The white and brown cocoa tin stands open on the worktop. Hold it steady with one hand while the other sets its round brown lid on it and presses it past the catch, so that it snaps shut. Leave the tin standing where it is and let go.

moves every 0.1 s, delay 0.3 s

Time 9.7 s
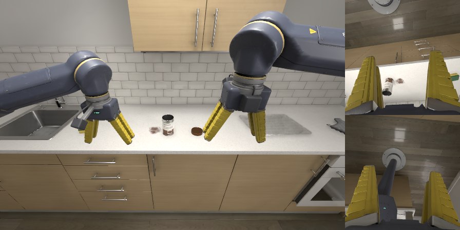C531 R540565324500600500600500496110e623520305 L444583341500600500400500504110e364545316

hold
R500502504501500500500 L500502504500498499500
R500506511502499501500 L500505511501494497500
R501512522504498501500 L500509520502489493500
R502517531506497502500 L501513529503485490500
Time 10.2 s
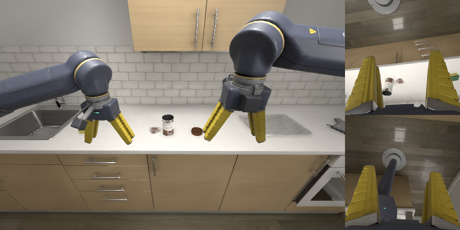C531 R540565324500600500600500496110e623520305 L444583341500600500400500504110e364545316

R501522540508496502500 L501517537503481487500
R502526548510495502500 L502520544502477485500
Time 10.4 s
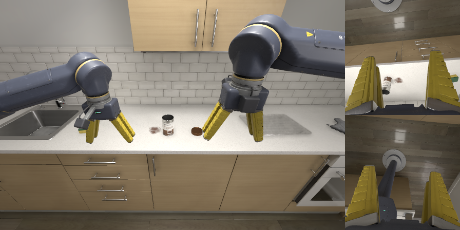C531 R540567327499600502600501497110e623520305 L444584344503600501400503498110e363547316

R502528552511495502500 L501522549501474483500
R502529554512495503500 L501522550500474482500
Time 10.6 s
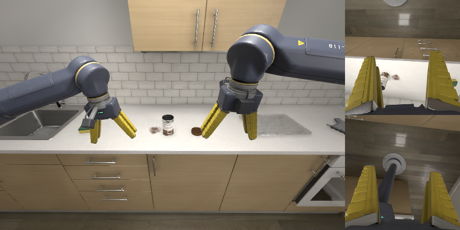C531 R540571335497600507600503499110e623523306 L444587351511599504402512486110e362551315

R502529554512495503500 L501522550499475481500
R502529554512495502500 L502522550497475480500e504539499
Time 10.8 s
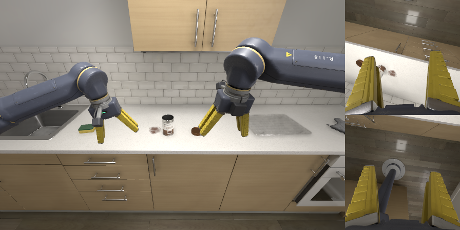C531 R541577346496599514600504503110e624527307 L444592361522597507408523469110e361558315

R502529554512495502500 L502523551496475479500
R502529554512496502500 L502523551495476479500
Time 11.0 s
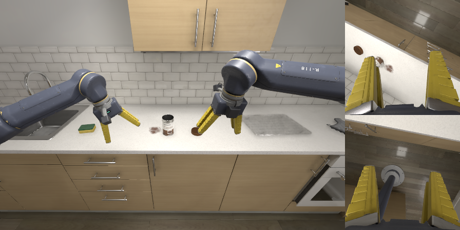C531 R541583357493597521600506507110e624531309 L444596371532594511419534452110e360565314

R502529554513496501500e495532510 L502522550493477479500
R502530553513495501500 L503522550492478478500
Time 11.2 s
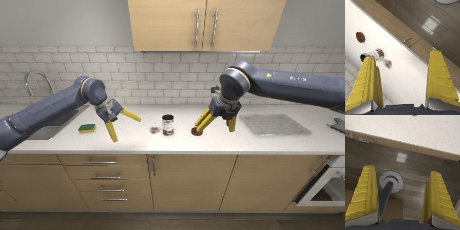C531 R541589369491595528599506512110e623537311 L445601382544589515435543437110e361573314

R502532553513495501500 L505523550491479478500
R502532552513496501500 L508523549490481478500
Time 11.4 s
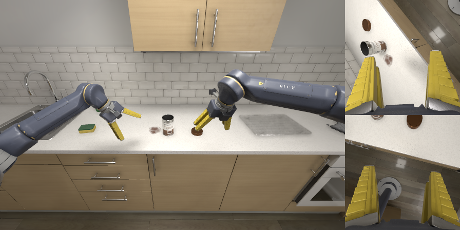C531 R542595380489593536599506515110e622542313 L445606393554582520454548425110e363581315

R501534551513496501500 L513523548488482477500
R502535550513496501500 L518524546487482476500
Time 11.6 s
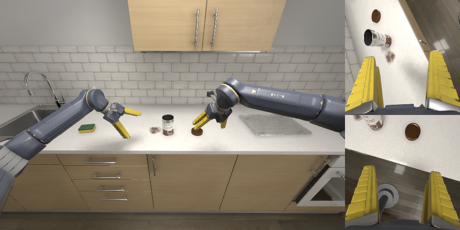C531 R542602391487589543598505519110e621549315 L445611403563574523474548416110e367588316

R502535549512496501500 L526524541487484476500
R501536547511496501500 L533524534486485477500
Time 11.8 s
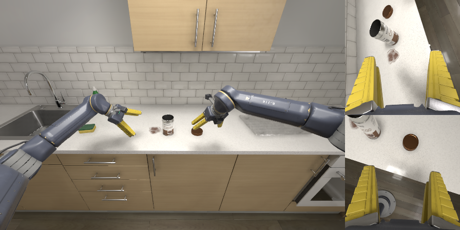C531 R543609402485585550597504523110e619556317 L447615414571565526493543410110e373594319

R501534542509498500500e480524509 L538520524486488478500
R502531536506499500500e478517509 L537515514488490481500
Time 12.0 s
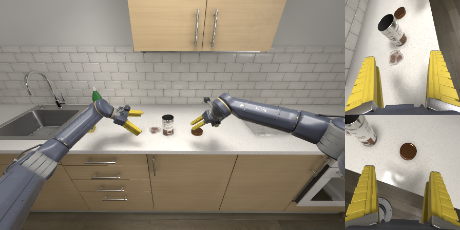C531 R543617413483581556596502526110e616563319 L451620423578555529511533406110e381600323

R501522527 L531510506491493485500
R500517519 L523506503493495489500
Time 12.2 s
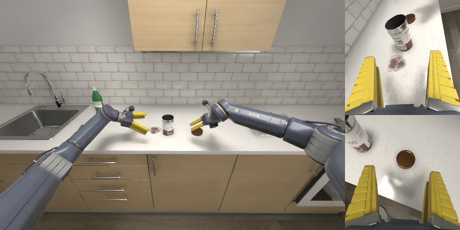C531 R543625423481577561596501529110e612570321 L458625430584545531525519405110e391605326

R500509511 L514503501496497494500
hold
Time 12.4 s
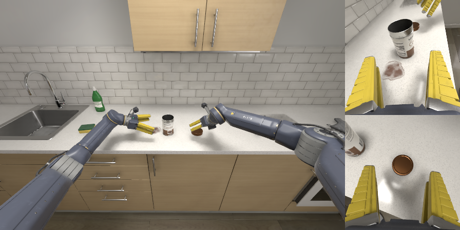C531 R544631430480575563595500530110e607574323 L466628432587536533533507406110e399610328

R500501501
L501500500
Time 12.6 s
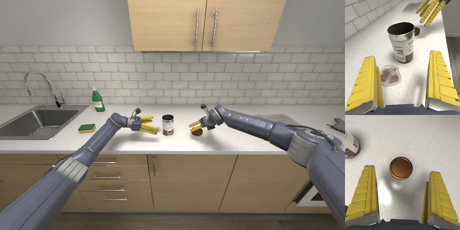C531 R544634433480575563595500530110e603576324 L470630433589532534536501407110e403613327

R499500500
hold
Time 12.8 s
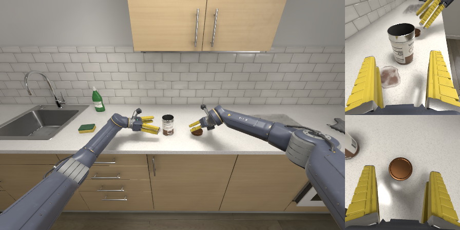C531 R544634434480575564596500530110e602577325 L470630433589531534536500407110e403614327

R500500500500500500492 L501500500
R499503503 L505502502500500499500
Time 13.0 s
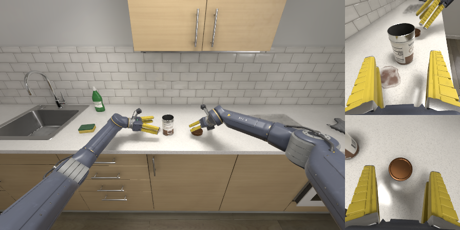C531 R544634434480575564596500530110e602577325 L471630433589531534536500407110e403614327

R498507505 L511503504501499497490
R496511508 L517505507502498496500
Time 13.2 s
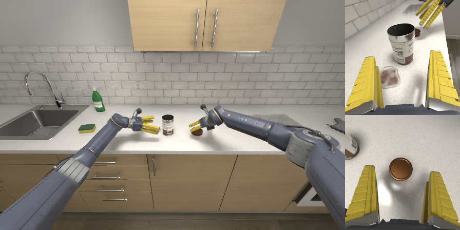C531 R544634434480574564596500530110e602577325 L471630433589531534536500407110e403614327

R496513511 L522508508502498495500
R495515514 L528509511502498494500
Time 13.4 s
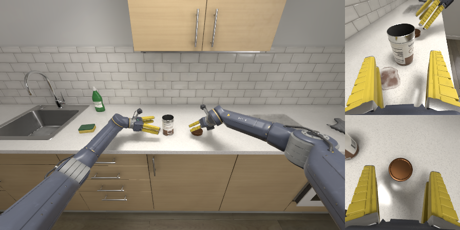C531 R543635435480575564596500530109e602577325 L472630433589530535536500407110e404614328

R494517514 L530510512502497494500
R494516513 L529509511502497495500
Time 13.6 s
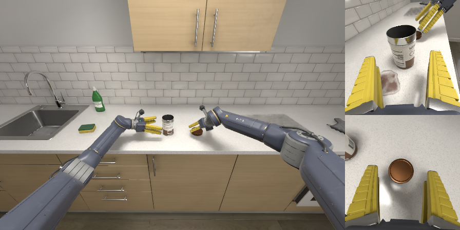C531 R542638436480575564595500530102e599579326 L476631435589527536537500407107e408615328

R496513511 L523508509502498497500
R497509508 L517505506
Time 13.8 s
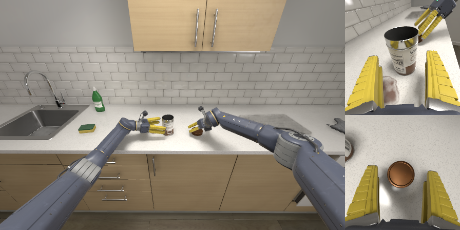C531 R541641439480575563595500530102e595581327 L482633437590522538539500408100e414616329

R498507505 L511503504
hold
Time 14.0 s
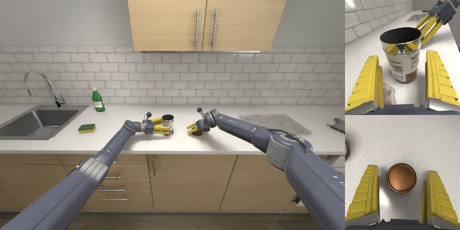C531 R540644442480575563595500530102e590583328 L488635439590518540540500409100e420617331

L501501501
hold
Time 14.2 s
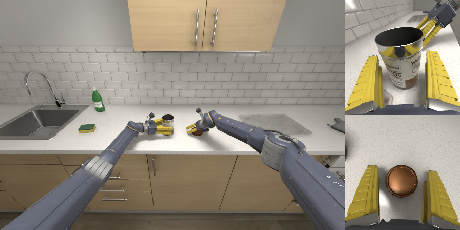C531 R540646444480575563595500530102e587585329 L491636440590517540541500409100e425616332

R500500500500500500470 L500500500500500500470
hold
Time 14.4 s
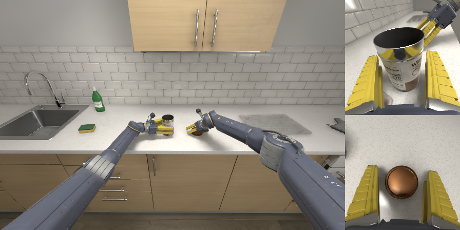C531 R539647444480575564596500530102e585585329 L492636441590517540541500409100e426615332

R500500501 L501500500
hold
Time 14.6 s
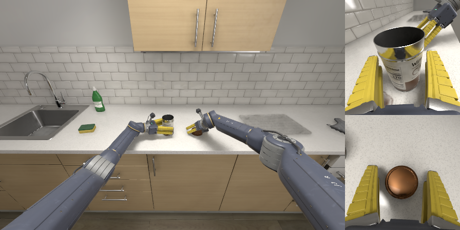C531 R539647444480575564596500530102e586585329 L492637441590518540541500409100e426615333

L500500501
hold
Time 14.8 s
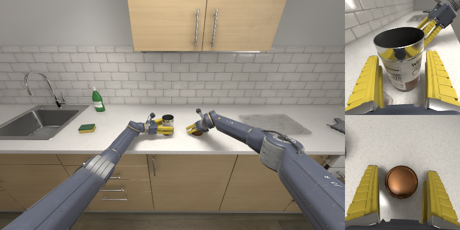C531 R540647444480575564596500530098e586585329 L492637441590517540541500409096e426615333

hold
hold
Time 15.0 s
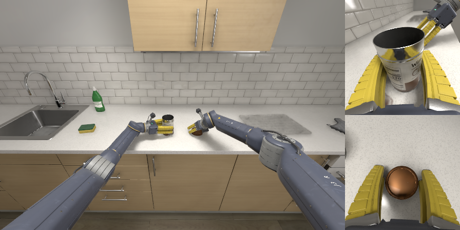C531 R540647444480575564596500530082e585585329 L492637441590518540541500409076e426615333

hold
L500500500500500500490
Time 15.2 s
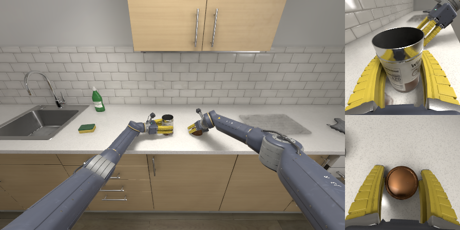C531 R539647444480575564596500530081e585585329 L492637441590518540541500409074e427615333

hold
hold
hold
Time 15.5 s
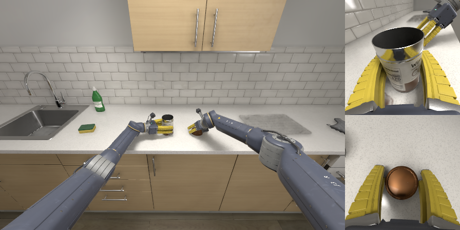C531 R539647444480575564596500530081e585585329 L492637441590518540541500409074e427615333

hold
R499492500
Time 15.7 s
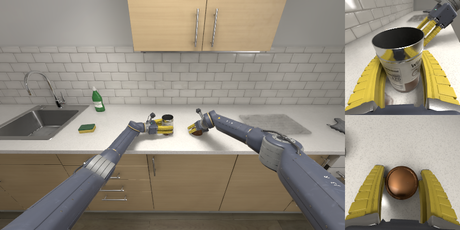C531 R539647444480575564596500530081e585585329 L492637441590518540541500409074e427615333

R499482500
R497469500501500500500
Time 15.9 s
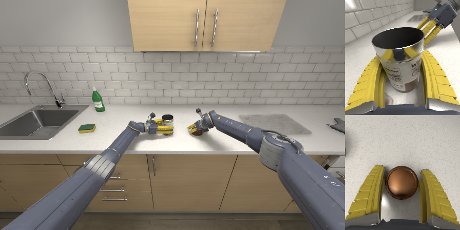C531 R540647444480575564596500530081e585585329 L492637441590518540541500409074e427615333

R493460499
R488452499501500501500
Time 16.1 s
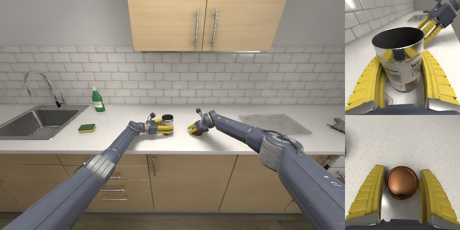C531 R539646444480574564596500530081e585585329 L492637441590518540541500409074e427615333

R482449500502500501500
R473453500503500501500e494477504
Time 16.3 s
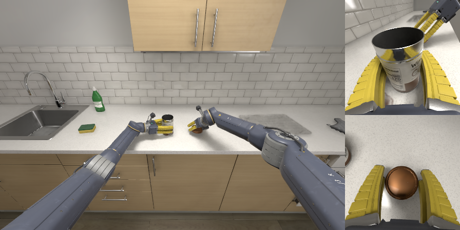C531 R539640444480574564596500530081e587581329 L492637441590518540541500409074e427615333

R463459499503500501500e486481505
R455471498503500501500e477486507
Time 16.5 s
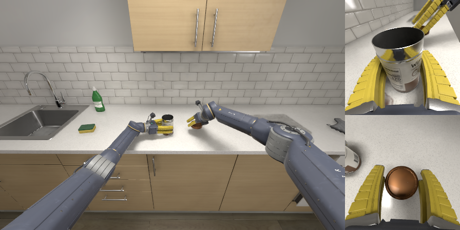C531 R536630444480573565596500529081e589575330 L492637441590518540541500409074e427615333

R449481499503500501500e470491507
R445491498503500501500
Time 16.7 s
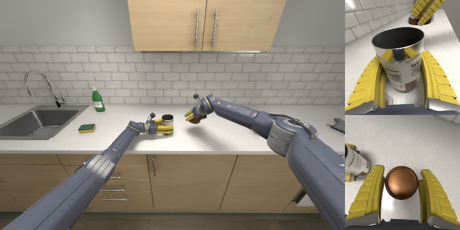C531 R531619444479572567596500529081e588570331 L492637441590518540541500409074e427615333

R445496499504500501500
R450500499
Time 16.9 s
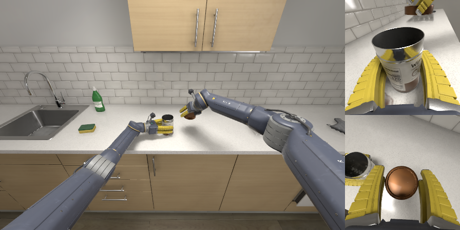C531 R522612443479570568596500529081e583566332 L492637441590518540541500409074e427615333

R456502498502500501500
R470505499502500500500
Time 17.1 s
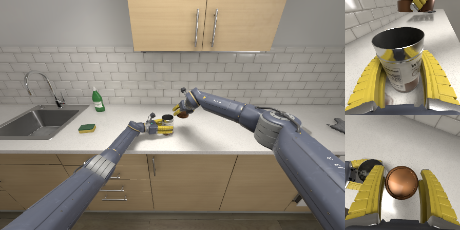C531 R510610443478569569596500529081e575565334 L492637441590518540541500409074e427615333

R482508499
R492506500
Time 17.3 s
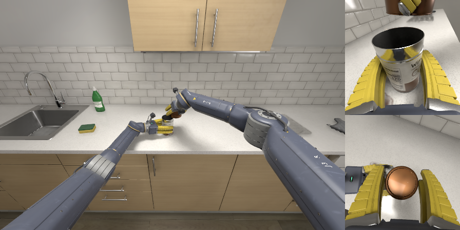C531 R499610443478567571596500529081e567565335 L492637441590517540541500409074e427615333

hold
hold
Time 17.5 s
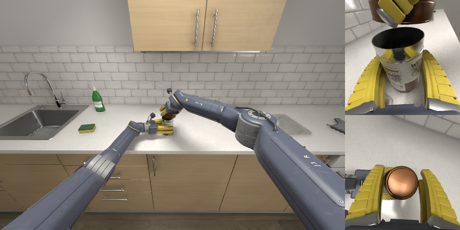C531 R492611442478566572596500529081e561566335 L492637441590517540541500409074e427615333

hold
R499503500
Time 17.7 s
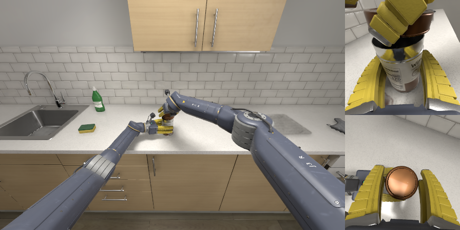C531 R489612442478566572596499529081e559567335 L492637441590517540541500409074e427615333

R497505500
R497506500
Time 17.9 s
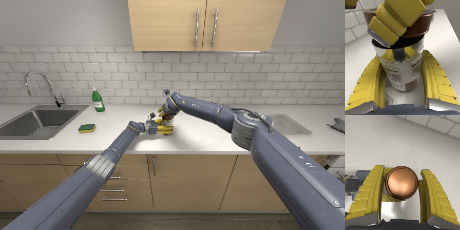C531 R489612442478566572596500529081e559567335 L492637441590517540541500409074e427615333

R499504501
R500503502499500500500
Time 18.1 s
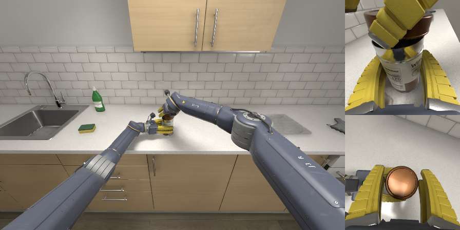C531 R489613442478566572596500529081e559567335 L492637441590518540541500409074e427615333

R499502502
R498502502
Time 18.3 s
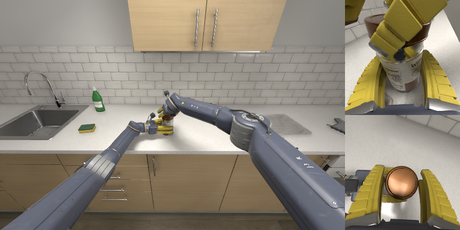C531 R489614443478566572596500529081e558568335 L492637441590518540541500409074e427615333

R499503502
R500504502500500499500
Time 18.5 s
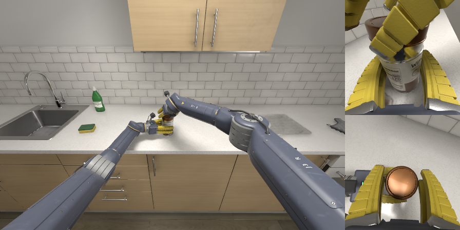C531 R489615443478566571596500530081e558568335 L492637441590517540541500409074e427615333

R500505501498500499500
R500507501494500498500
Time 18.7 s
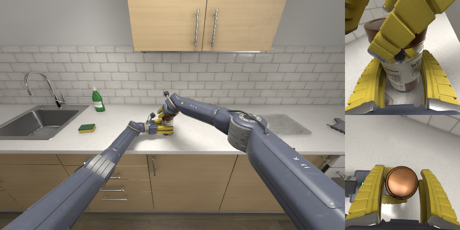C531 R488615443478567571596500530081e556569335 L492637441590517540541500409074e427615333

R500507500492500498500
R500506500494500498500
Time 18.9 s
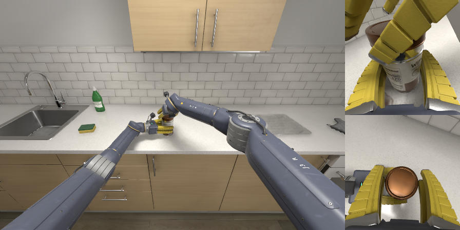C531 R488616444479567571596499530081e556569335 L492637441590518540541500409074e427615333

R500504500496500498510
hold
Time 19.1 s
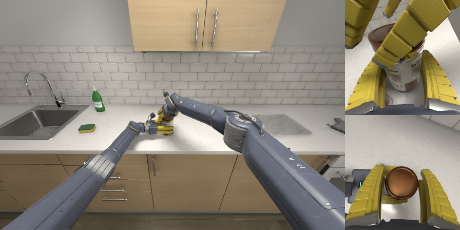C531 R488618444479571567595500530081e553569335 L492637441590518540541500409074e427615333

hold
hold
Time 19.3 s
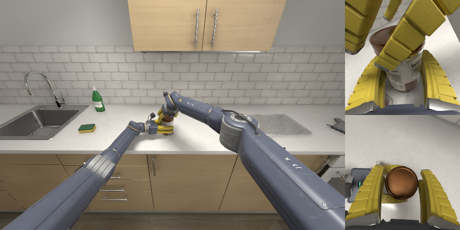C531 R488619444480574564595500530081e549569335 L492637441590517540541500409074e427615333

R500501500
hold
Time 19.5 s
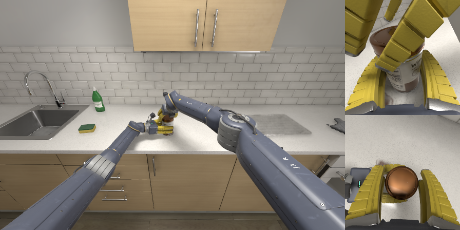C531 R488619444481575563595499530082e548568335 L492637441590517540541500409074e427615333

hold
hold
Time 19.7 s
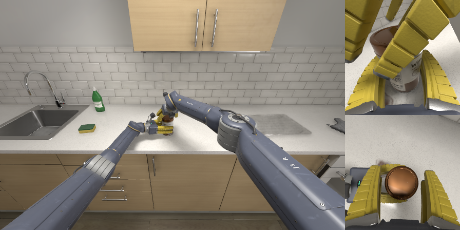C531 R488619444481575563595499530093e548568335 L492637441590517540541500409074e427615333

R500495500
R500491500500500500460
R500487500501500501460
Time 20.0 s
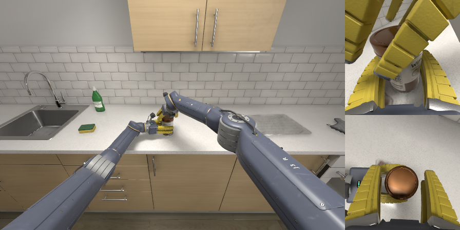C531 R488619444481575563595499530093e548569335 L492637441590517540541500409074e427615333

R500487499502500501460
R501489498503501501500
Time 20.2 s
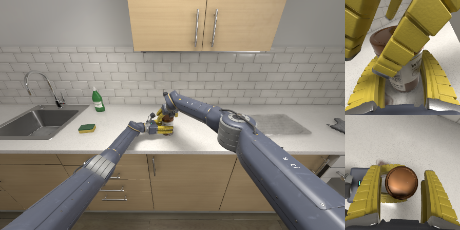C531 R488618444481575564595499530093e548568335 L492637441590518540541500409074e427615333

R501493496503500501500
R501496497501500501460
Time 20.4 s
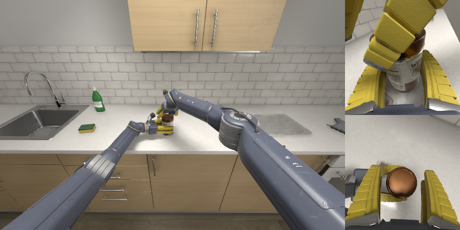C531 R488615444480574564595500530093e549567335 L492637441590518540541500409074e427615333

R501499499500500501470
hold
